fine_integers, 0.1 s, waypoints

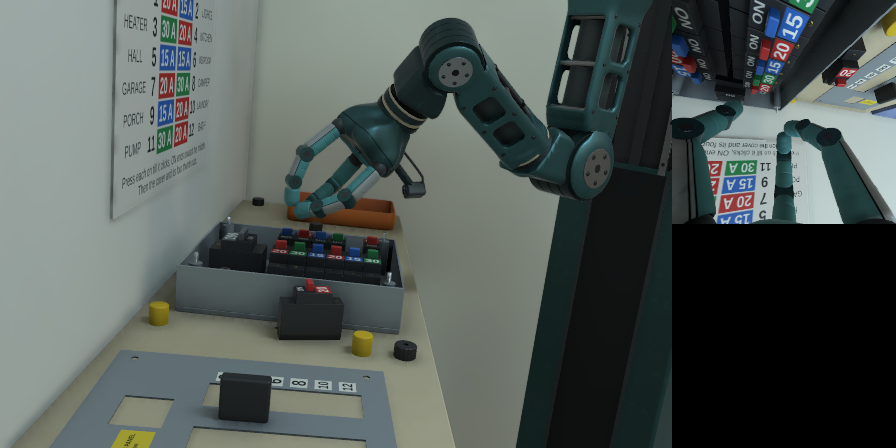R 445 -128 139, 68 -23 -70, 60 72 35, 37, tips 0 -62 152, 8 4 152, -8 4 153. Base. Camera 901 513 300, -61 -76 -23, -79 60 10
44455,-12835,13927,9541,21413,902,3650,0,-6170,15236,776,448,15247,-779,450,15252,0,0,0

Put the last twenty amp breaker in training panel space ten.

44359,-12784,13919,6949,22918,-298,3570,0,-6231,15240,657,337,15249,-741,428,15227,3,0,0
